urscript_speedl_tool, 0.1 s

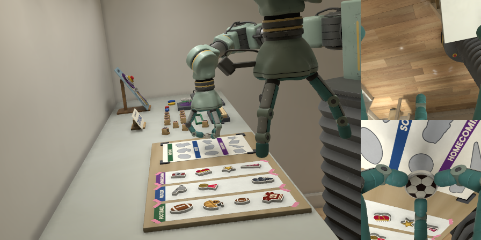R 51 365 1338, 0 100 0, 99 0 -12, 36, tips 0 -26 132, 23 13 132, -22 13 132. L 150 194 679, 0 100 0, -33 0 95, 142, tips 0 82 147, 71 -41 147, -71 -41 147. Base. Camera 1251, -3 22 98, 99 11 0

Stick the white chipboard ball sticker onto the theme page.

speedl(in_tool([0.000, -0.002, 0.098, 0.00, 0.00, 0.00]), a=5) # right
rq_move(216) # right
set_thumb([0.000, 0.000, 0.000]) # right
set_index([0.000, 0.000, 0.000]) # right
set_middle([0.000, 0.000, 0.000]) # right
speedl(in_tool([0.000, 0.000, 0.000, 0.00, 0.00, 0.00]), a=5) # left
rq_move(0) # left
set_thumb([0.000, 0.000, 0.000]) # left
set_index([0.000, 0.000, 0.000]) # left
set_middle([0.000, 0.000, 0.000]) # left
set_base([0.000, 0.000, 0.00])
